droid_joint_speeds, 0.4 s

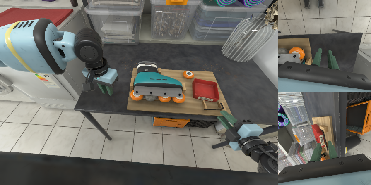R joints 128 87 -148 139 -39 -53 24, 429 -341 769, 92 11 -38, -38 -4 -92, 22. L joints 128 39 -98 111 92 -84 56, 480 161 831, 0 0 -100, 26 96 0, 20. Torso joints 318. Base. Camera 214 5 1208, 58 4 -81, 7 -100 0

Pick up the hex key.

[-0.26, -0.16, 0.33, -0.23, 0.00, 0.13, 0.13, 0.88, 0.01, 0.00, 0.00, 0.00, 0.00, 0.00, 0.00, 0.81, -0.002, 0.000, 0.000, 0.000]
